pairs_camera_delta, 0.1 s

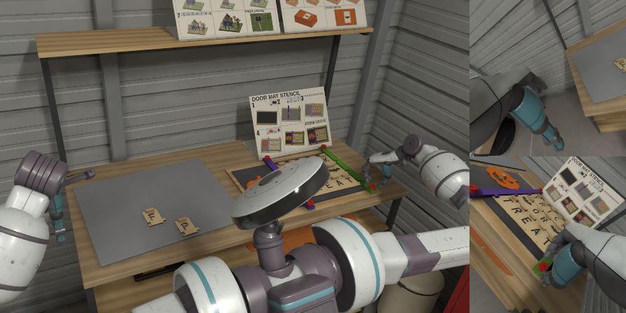R 583 105 1708, -5 84 54, -69 -42 59, 34, tips 21 31 153, 30 85 154, 6 85 155. L -470 169 1041, -6 85 52, 65 43 -62, 119, tips 21 14 152, 30 -130 154, 6 -130 154. Base. Camera 1021, 6 -85 -53

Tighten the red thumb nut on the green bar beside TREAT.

R: position x=+0 y=+0 z=+0 rotation rx=-0.2 ry=+0.0 rz=+0.0 grip=+1 thumb thumb_x=+0 thumb_y=+0 thumb_z=+0 index index_x=+0 index_y=-1 index_z=+1 middle middle_x=+0 middle_y=-1 middle_z=+0 | L: position x=+0 y=+0 z=+0
